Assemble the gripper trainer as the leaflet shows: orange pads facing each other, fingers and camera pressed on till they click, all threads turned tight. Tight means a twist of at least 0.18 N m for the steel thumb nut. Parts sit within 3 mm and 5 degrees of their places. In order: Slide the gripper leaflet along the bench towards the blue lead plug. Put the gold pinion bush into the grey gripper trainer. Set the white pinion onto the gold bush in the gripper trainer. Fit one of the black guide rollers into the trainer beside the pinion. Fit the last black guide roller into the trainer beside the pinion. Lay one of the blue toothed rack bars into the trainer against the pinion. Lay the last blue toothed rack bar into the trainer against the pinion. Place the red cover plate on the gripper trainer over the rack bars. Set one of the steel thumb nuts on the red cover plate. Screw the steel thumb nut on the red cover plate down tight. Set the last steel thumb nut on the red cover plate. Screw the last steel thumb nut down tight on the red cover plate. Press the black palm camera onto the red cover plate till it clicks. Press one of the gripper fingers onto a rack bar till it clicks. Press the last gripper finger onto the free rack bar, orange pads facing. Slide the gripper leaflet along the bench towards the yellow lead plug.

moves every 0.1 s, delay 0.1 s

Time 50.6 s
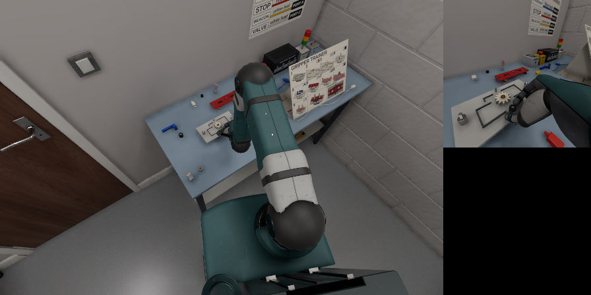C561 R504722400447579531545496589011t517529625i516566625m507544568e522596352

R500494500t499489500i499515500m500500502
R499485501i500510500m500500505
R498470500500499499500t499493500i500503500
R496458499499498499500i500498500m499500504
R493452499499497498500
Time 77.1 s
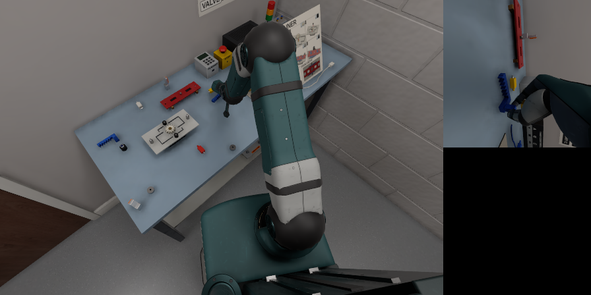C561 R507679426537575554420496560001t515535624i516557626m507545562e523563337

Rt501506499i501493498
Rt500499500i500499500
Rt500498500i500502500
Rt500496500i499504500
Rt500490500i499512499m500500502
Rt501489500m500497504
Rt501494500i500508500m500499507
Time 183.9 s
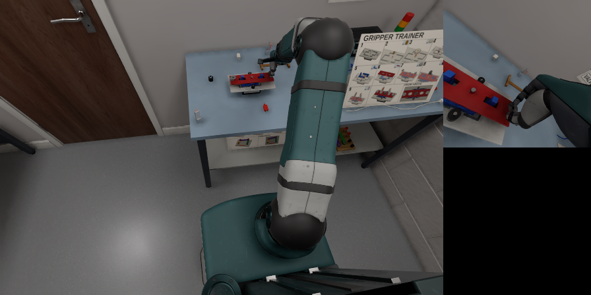C561 R559664439503600504511496599009t515530624i515563625m507544563e548562337

hold
Rt501509498i502491498
Rt500503499i500497499
Rt500499500i500501500
Rt500497500i500503500
Rt500495500i500505500
hold
Rm500499502
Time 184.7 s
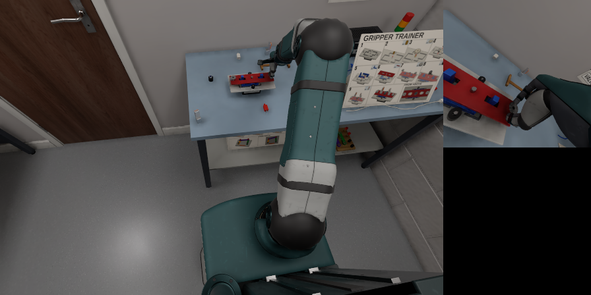C561 R559665439503600504511496599014t514527624i515567625m507544563e548562337

Rt500498500i500502500m500499506
Rm499500507
Rt501499500m499500506
Rm499500506
Rm500499503
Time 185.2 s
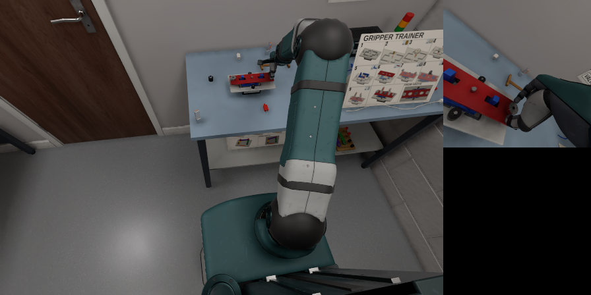C561 R559665439503600504511496599019t514523624i515570625m506544569e548562337

Rm500500502
Rm500501502
hold
R498500498
R490500490500500501500
R484500483500501503500
R493500491500502502500
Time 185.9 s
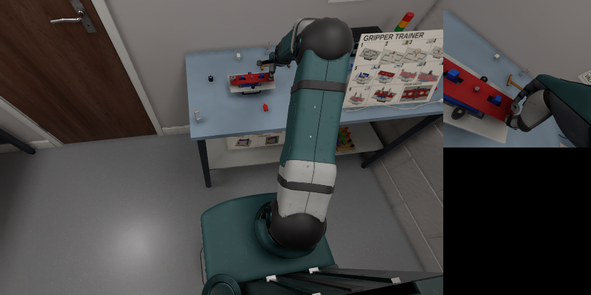C561 R557665437502600504511496599019t515523624i515571625m506544574e547561336

R506501502500502501500
R514501505500502500500i500496500
R518500500500503500500i499497500
R517500492500503500500
R514500491500502500500i499494499
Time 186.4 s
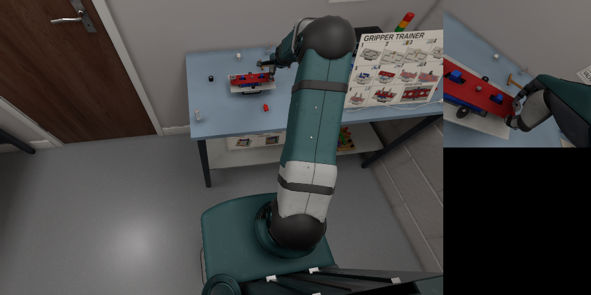C561 R558665436501600504514496599021t515523624i516574626m506544574e548560335

R510500513i500492499
R507500535i501492499
R499501525i500499500
R492500502500499500500i500502500
R486498495501498500500t503503500
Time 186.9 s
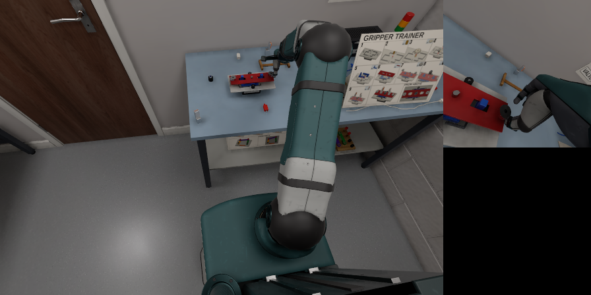C561 R563666443500600503517497599021t512520624i515568625m506544574e549565339

R484500501500497500500t505503501
R485501508500497500500
R488500508t507507500
R492500486t505510499
R495500464t502509499
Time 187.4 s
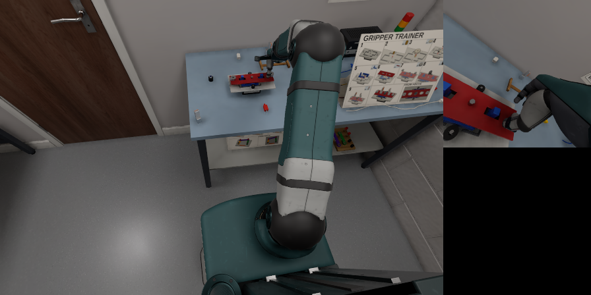C561 R556665444500600504512496599024t516519625i515570625m506544575e547565340

R501498474t499501500
R509500497500501500500t497498500
R515502505499502500500
R518500500500503500500
R517500492500503500500i499497500
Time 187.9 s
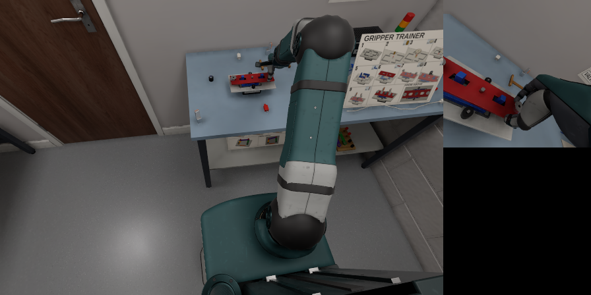C561 R558665436501600504514496599020t516524624i516573626m506544575e548560335

R514500492499503500500i499494499
R510500514i500493499
R506500535500500500500i500493499
R498501525500499500500i500499500
R491500502500498500500i500501500
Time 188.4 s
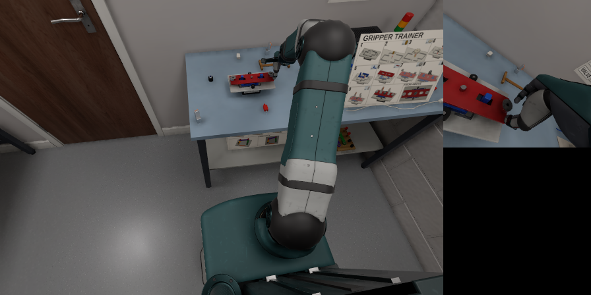C561 R563665442500600504517496598019t515523624i515570625m506544574e550564339

R486498495501498500500
R484500500501498500500t505503500
R485500508500498500500t507504500
R488500508500498500500t507507499
R492500486t505509499
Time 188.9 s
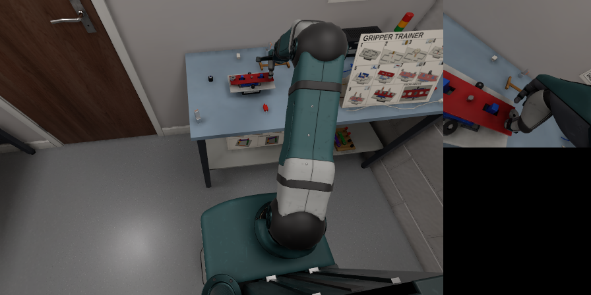C561 R557665444500600503513497599026t513516625i515571625m506544574e547565340

R495500464t502508499
R501498474t499501500
R508500498500501500500t497498500
R515502505499503500500
R518500500500503500500
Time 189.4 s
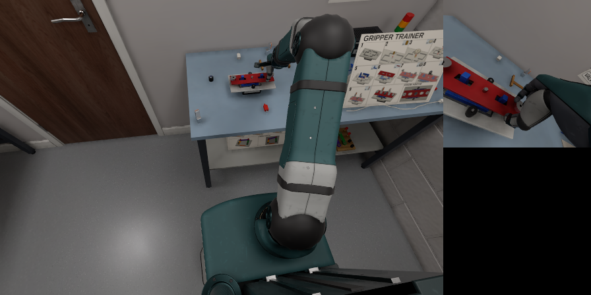C561 R556665436501600504513496599018t517525624i516572625m506544575e547560336

R517500492500503500500i499497500
R514500492i500494500
R510500514i500493499
R506500535i501494499
R498502525i500499500
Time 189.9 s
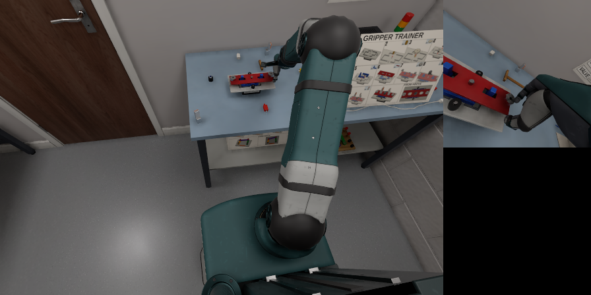C561 R563665438501600504516496599020t515523624i515571626m506544574e550561337

R491500502500499500500i500501500
R486498495501498500500
R484500500501498500500t505503501i500501500
R485500508500498500500t507504500
R488500508500498500500t508508500
